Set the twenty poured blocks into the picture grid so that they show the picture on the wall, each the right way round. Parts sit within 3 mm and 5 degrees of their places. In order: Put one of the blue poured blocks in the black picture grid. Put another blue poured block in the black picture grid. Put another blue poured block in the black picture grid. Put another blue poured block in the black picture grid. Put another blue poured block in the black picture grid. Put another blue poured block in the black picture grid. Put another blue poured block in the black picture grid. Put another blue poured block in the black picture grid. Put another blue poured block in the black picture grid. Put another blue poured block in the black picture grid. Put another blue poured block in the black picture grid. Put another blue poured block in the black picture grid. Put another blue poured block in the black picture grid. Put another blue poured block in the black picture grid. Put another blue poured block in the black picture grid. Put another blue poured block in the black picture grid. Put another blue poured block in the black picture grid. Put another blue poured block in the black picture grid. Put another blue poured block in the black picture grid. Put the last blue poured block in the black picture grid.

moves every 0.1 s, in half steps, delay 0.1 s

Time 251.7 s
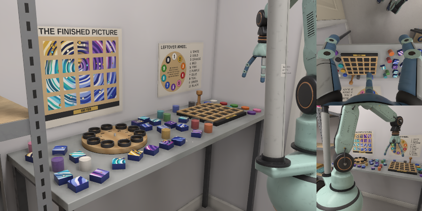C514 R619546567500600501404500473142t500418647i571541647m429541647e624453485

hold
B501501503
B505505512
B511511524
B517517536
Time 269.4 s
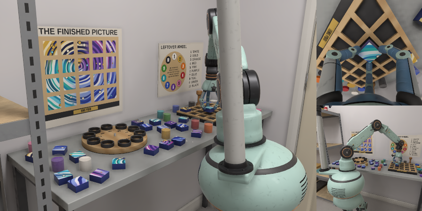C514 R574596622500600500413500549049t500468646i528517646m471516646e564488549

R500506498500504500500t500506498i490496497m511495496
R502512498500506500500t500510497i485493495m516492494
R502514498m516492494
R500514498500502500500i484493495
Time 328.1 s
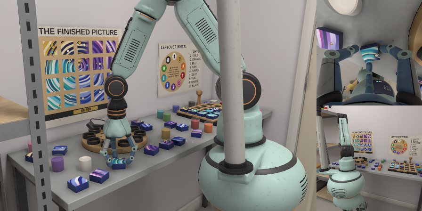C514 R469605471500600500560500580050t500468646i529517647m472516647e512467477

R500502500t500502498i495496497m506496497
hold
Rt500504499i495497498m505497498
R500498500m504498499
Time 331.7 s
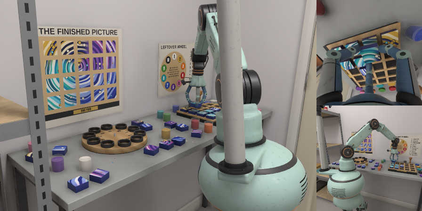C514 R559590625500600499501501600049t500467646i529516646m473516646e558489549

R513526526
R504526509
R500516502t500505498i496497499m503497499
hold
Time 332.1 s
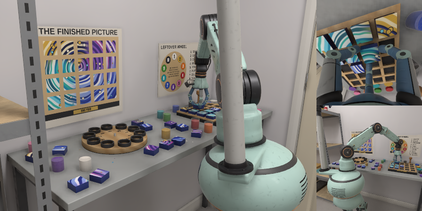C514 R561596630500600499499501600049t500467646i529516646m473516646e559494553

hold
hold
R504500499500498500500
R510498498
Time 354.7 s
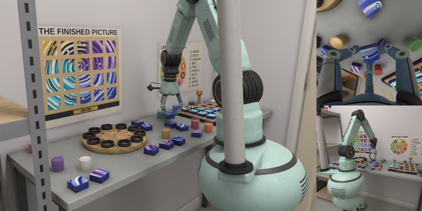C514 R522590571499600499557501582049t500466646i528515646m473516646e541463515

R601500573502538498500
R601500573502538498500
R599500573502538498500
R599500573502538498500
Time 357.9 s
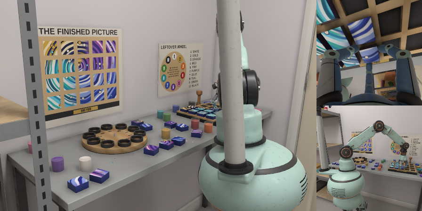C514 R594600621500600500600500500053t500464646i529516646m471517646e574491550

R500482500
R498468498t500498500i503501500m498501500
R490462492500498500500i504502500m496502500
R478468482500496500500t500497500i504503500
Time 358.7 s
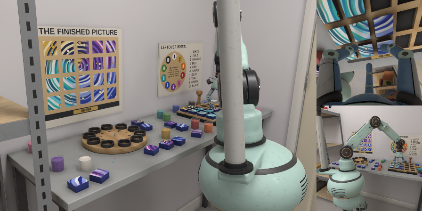C514 R581592610500600500600500508061t500461646i534519646m466519646e566478541

R410500421500486500500
R410500423498486500500
R410500423498484500500
R410498423498484500500
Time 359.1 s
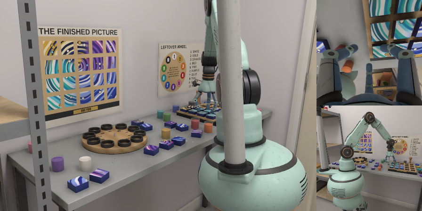C514 R561592593500600501598499520061t500461646i533519646m466519646e556469530

R408498421498486500500
R410500423498486500500
R420502431498486502500
R432502441498488502500
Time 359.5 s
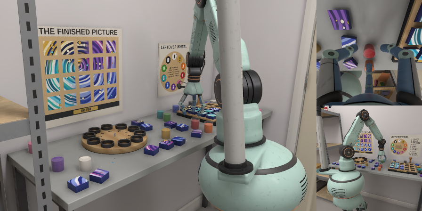C514 R542592577501600500595499530061t500461646i533519646m466519646e548464520

R452510458498492500500
R469516473498494500500
R486512490
hold
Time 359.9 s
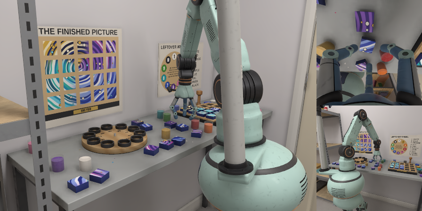C514 R534595570501600500594499535061t500461646i533519646m466519646e545464518

R500500500
hold
R500504500
R498520500
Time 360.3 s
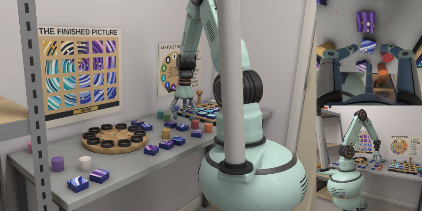C514 R534595570500600500594500535061t500461646i533519646m466519646e545464518

R494536503
R494544503
R498542500t500505500i495498500m505497500
R500528500t500511500i490495500m510494500
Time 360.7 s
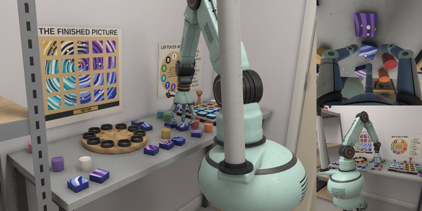C514 R533603571500600499594500535060t500462646i533519646m467519646e542468524

R500514500t500508500i493496500m507496500
Rt500502499i496498499m504498499
Rt500503499i494496498m506497498
hold
hold
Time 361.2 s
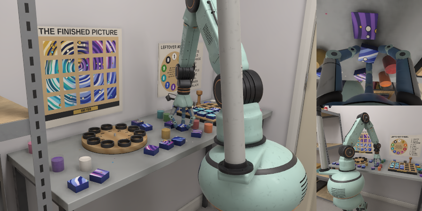C514 R533605571500600500594500535049t500468646i528516646m472516646e542469525

R500482500t500503499i494497498
R502460500500498500500
R507434505500490500500m505498498
R515420514500478500500
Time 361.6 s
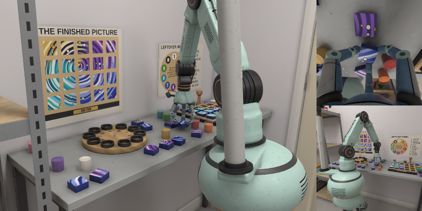C514 R534597571500600500593500538049t500467646i528516646m472516646e544465520

R529434527500456500500
R544456539500436500500
R555482547500424500500
R563494553500418500500
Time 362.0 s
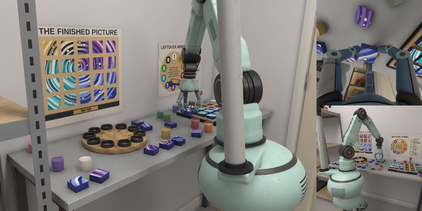C514 R543586579500600500568500573049t500467646i528516646m472516646e549462517

R565500555500416500500
R565500555500414500500
R563502553500414500500
R565502555500412500500
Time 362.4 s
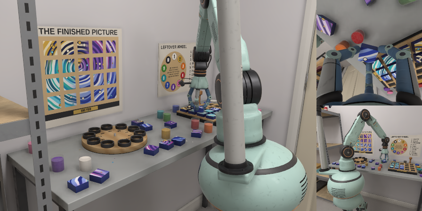C514 R557586590500600500511500599049t500467646i528516646m472516646e555466525

R565500555500414500500
R565500555502414500500
R565500555502414500500
R565500555502414500500
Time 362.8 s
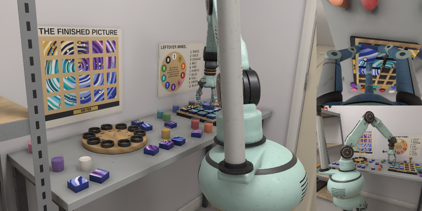C514 R570586601500600500455500590049t500467646i528516646m472516646e560470532

R565502553500414500500
R565502553500414500500
R565500555502414500500
R565500555502414502500
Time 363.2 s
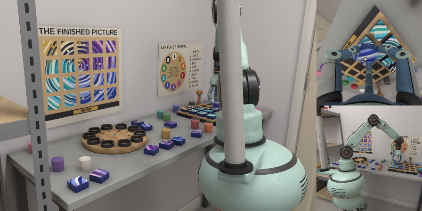C514 R586586614500600500407500537049t500467646i528516646m472516646e569479542

R565502555502414502500m506499499
R563508553502416500500
R558524548502422500500
R548540542502428500500
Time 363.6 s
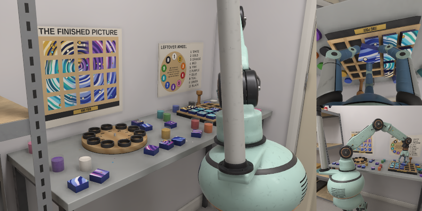C514 R600589625499600499403499475049t500468646i528516646m472516646e577491550

R534540530502448500500
R522530518502466500500
R509516506502484500500
R502504502
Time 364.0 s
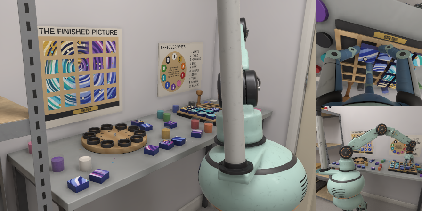C514 R605595630500600500414500449049t500468646i528516646m472516646e581498554

hold
hold
R500506500t500507498i490494497m509496497
R500514500500502500500t500511496i485491494m515493495
R500516500i484491494
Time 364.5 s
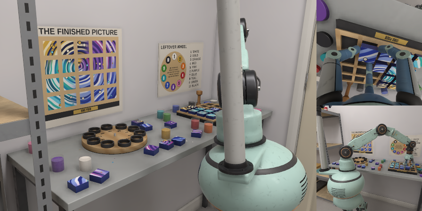C514 R605596630500600500414500449048t500468646i528516646m472516646e581499554

R500514500
R500512498t500510497m514493495
R500512498t500507498i488493496m511494497
R500510500t500502499i496498499m504498499
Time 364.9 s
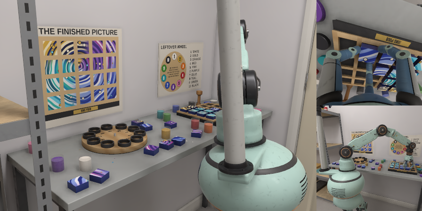C514 R605599630500600500413500450047t500469645i528516646m473516646e581500555

Rt500499500i501500500m499501500
Rt500498500i502501500m498501500
hold
hold
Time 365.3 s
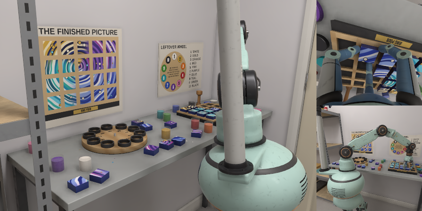C514 R605600630500600500413500450052t500466646i530517646m470517646e581500555

hold
R500484500
R500466498t500498500i502501500m498502500
R492460491500498500500t500497500m497502500
R481466477500496500500t500496500i503502500m497502500
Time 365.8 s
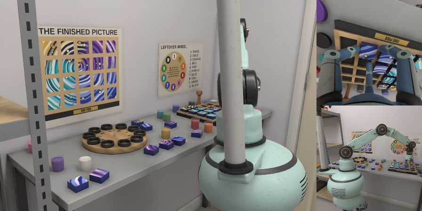C514 R604595629500600500414500450056t500465646i532518646m469518646e581497553

R466480458500492500500t500497500
R448494439500488500500t500498501m498501500
R434498421498486500500
R428498410498486500500t500499501
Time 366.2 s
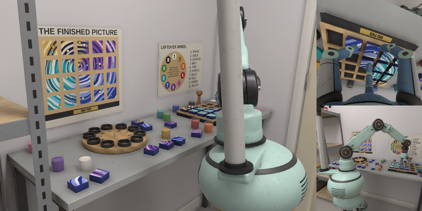C514 R594592617500600501418500443061t500462646i534519646m467519646e574484545

R426498406498486500500
R426500406498484500500
R426500408498484500500
R424500408500486500500
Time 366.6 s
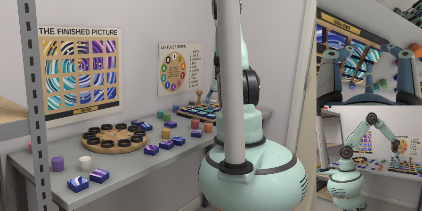C514 R578592596500600501425500434062t500461647i534519646m466519646e564471533

R424498406498486500500
R426498406498484500500
R424500408498484500500
R424500408498484500500
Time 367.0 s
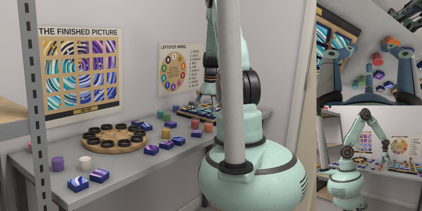C514 R563592579500600501432501427062t500461647i534519646m466519646e557465523

R424500406498484500500
R426500406498486500500
R426500408498486502500
R424498410498484502500
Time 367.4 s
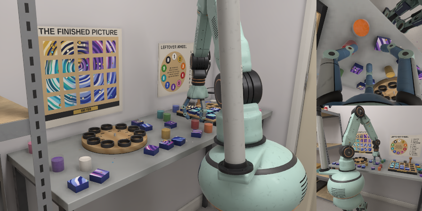C514 R544592556501600501442501419062t500461647i534519646m466519646e549458507

R420498417498484500500
R414500422498486500500
R408500430498486502500
R402500433498484502500
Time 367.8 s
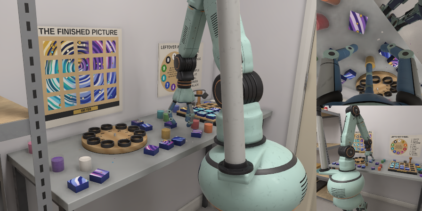C514 R526592538501600501452501412062t500461647i534519646m466519646e545455497

R401500425498484502500
R405500416498486502500
R411500405498486500500
R418500399498484500500
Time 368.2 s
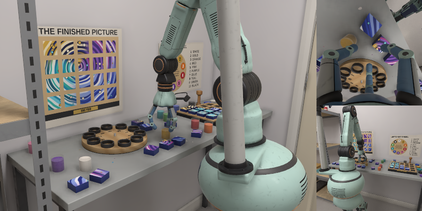C514 R506592520501600501462502407062t500461647i534519646m466519646e540455492

R429500393496484503500
R441500389496484503500
R449500391498486502500
R450500395498486500500
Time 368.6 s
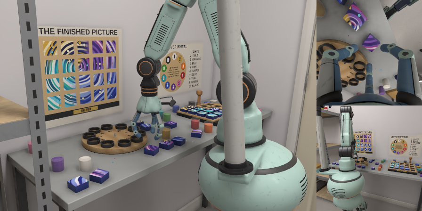C514 R492592496500600501473501404062t500461647i534519646m466519646e536455485

R441500401498484500500
R428500406496484501500
R422500407496486501500
R420502409498486500500
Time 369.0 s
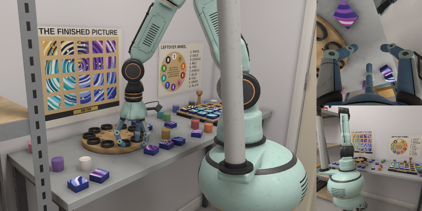C514 R478592475501600501485501401062t500461647i534519646m466519646e527458479

R420502409498484500500
R420502407498484500500
R420500407498486502500
R422500409498486502500
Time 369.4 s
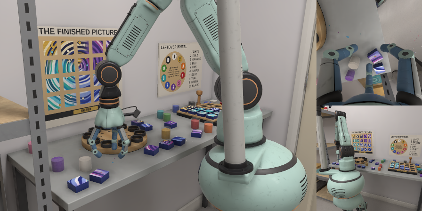C514 R463592457501600501495501400062t500461647i534519646m466519646e518463473

R430502417498486500500
R440506428498486500500
R456512449498490502500
R472516471
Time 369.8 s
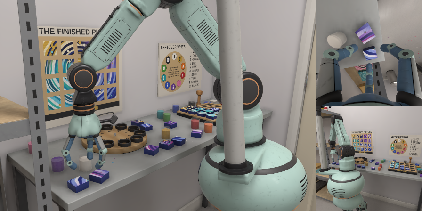C514 R449593440501600501505501400062t500461647i534519646m466519646e509470464

R490510488498498500500
R497504496
hold
hold
R492510501
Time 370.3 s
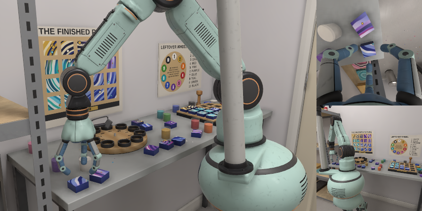C514 R447595438500600500507500400062t500461647i534519646m466519646e505473462

R486520501
R486528501
R490532500
R494530499
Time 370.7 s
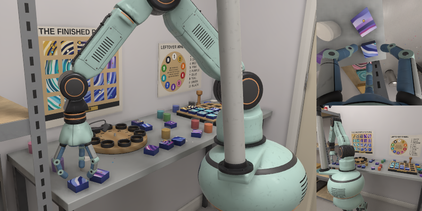C514 R445600438501600500507500400062t500461647i534519646m466519646e501477461

R500528500t500506500i495498501m505497501
R500520500t500512500i490495501m510494501
R500512500i490495500
Rt500504499i495497499m505497499
